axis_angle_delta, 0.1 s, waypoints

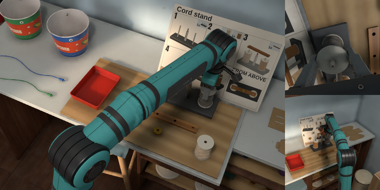R 798 4 112, 0 0 -100, -94 -35 0, 55. Camera 73 -390 1123, 42 43 -80, 72 -70 1

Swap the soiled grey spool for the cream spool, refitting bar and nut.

position: 0.0 0.0 7.3; rotation: -0.79 -0.55 -0.27 0.5; gripper: 4.5
